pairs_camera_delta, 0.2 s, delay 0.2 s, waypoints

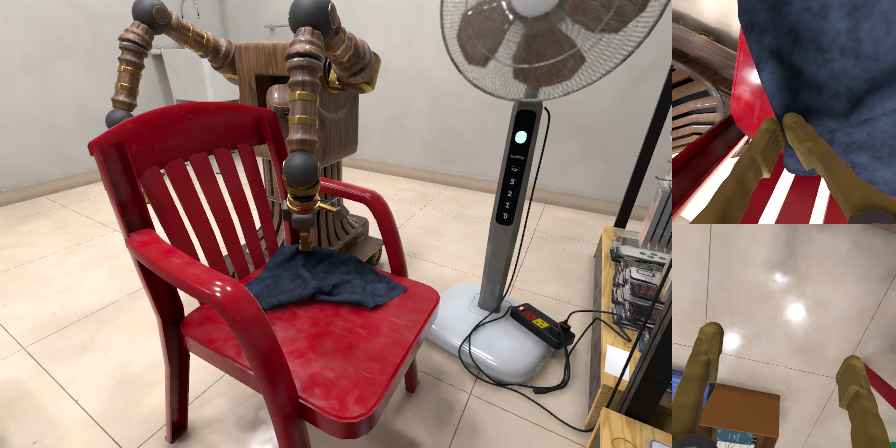R -577 -84 1066, 0 91 42, 83 23 -50, 100. L -70 45 850, -2 72 69, 4 69 -72, 1. Camera 826, 0 -91 -42

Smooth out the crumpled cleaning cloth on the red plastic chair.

R: position x=+0 y=-1 z=-1 rotation rx=-0.1 ry=+0.0 rz=+0.0 | L: position x=+17 y=-38 z=-89 rotation rx=-4.8 ry=-1.2 rz=-1.5 grip=-1
